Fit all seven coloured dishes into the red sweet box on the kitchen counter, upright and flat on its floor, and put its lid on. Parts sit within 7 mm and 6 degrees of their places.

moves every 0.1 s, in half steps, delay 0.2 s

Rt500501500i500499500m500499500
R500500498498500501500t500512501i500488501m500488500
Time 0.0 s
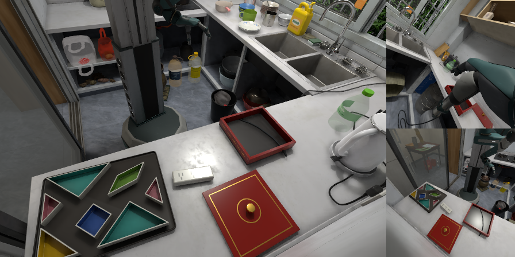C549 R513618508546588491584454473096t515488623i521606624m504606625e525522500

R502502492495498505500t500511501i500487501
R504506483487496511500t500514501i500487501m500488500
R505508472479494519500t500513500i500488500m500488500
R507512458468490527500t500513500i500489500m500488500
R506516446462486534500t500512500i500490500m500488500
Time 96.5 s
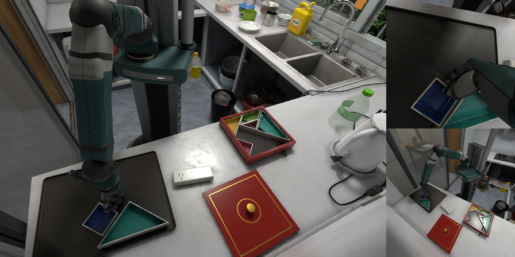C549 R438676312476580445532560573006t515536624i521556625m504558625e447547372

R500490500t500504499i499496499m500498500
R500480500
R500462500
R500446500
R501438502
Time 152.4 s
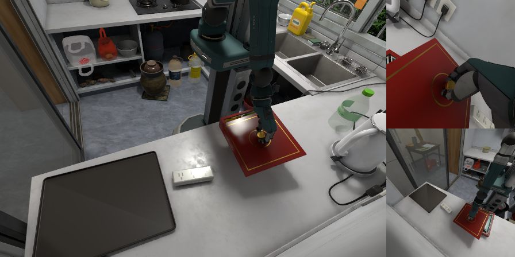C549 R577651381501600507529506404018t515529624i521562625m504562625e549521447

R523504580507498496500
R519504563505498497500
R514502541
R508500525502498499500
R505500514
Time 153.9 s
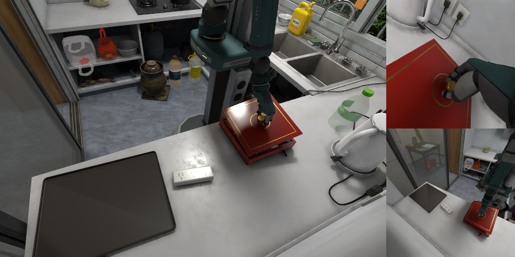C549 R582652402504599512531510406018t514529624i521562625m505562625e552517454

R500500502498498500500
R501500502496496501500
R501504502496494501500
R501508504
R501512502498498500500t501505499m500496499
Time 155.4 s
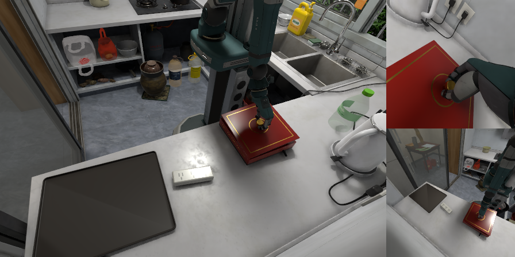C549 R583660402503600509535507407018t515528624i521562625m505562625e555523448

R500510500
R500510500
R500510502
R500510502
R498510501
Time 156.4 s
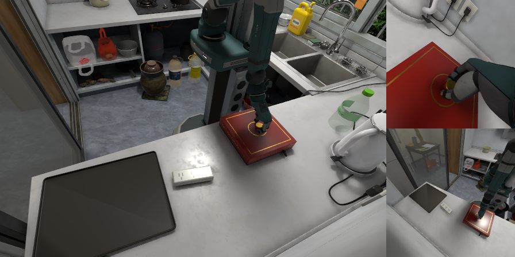C549 R583665402503600509535507407019t516528624i521562625m505561625e557526445

R500500500t499505499i500498500m500498499
Rt500502500i500499500m500499500
Rt500499500i500501500m500501500
Rt500497500i500503500m500503500
Rt500495500i500505500m500505500
Rt499489499i500513500m500514500
R500500502t499492499
Rt499495500
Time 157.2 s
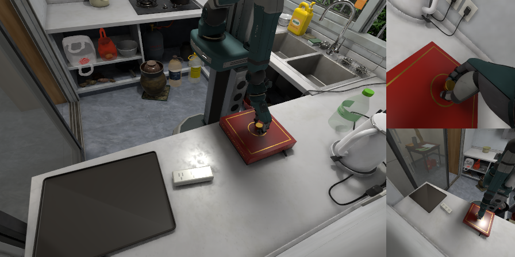C549 R583665402503600509535507407031t516522625i521567625m505567625e557526445

hold
hold
R500500500t500501500m499502501
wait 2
R500492500
R500482500
R500464500
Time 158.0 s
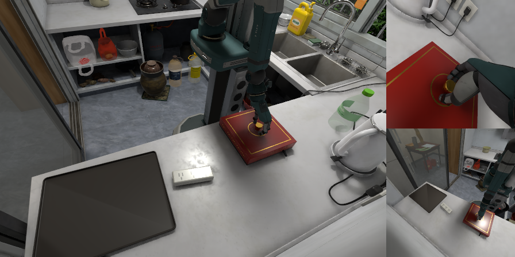C549 R583665402503600509535507407044t515517624i521576625m504576625e557526445

R500448502m501499500
R499440504500498500500
R499438506498498501500
R495440513496494501500
R491440520493490502500
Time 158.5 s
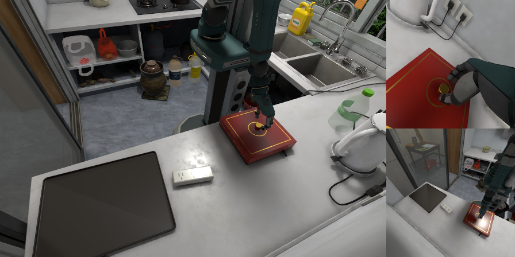C549 R583653402503600508536507407044t515517624i521576625m504577626e552516455

R490440524491488504500
R490444524491490504500
R492458516493492502500
R496474509
R499488504
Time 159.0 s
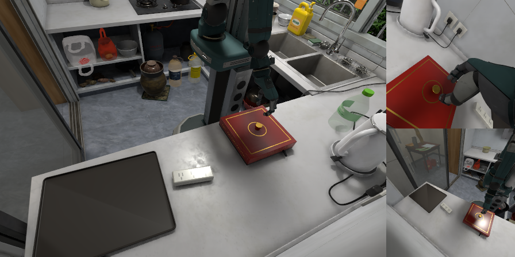C549 R581638407501600502543501410044t515517624i521576625m505576626e546508467

hold
hold
hold
hold
hold
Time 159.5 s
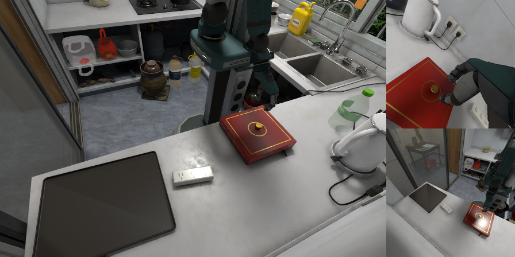C549 R580635408500600500544500410044t515517624i521576625m505576626e545506471

hold
hold
hold
hold
hold
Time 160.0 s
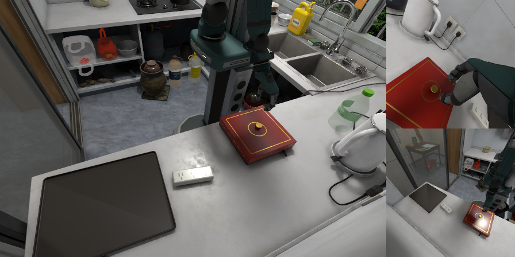C549 R580635408500600500544500410044t515517624i521576625m505576626e545506471

done
